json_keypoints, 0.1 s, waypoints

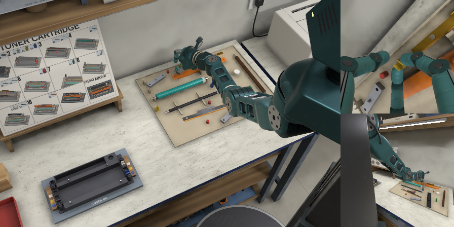R 646 -346 34, 56 -13 -82, -80 18 -57, 17, tips 0 -22 153, 13 7 153, -12 7 152. Base. Camera 11 634 1252, 34 -49 -80, -81 -59 3
{"arm": {"points": [579.1, -331.4, 132.7, 661.2, -349.9, 45.2, 631.4, -343.0, 23.8], "thumb": [0.0, -21.9, 152.6], "index": [12.6, 7.3, 152.6], "middle": [-12.5, 7.2, 152.2]}, "base": [0.0, 0.0, 0.000]}

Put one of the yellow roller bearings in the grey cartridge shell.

{"arm": {"points": [580.8, -317.6, 162.5, 657.8, -334.6, 71.2, 639.0, -330.4, 57.7], "thumb": [0.0, -21.2, 152.3], "index": [5.8, 3.4, 149.6], "middle": [-5.3, 2.6, 148.2]}}
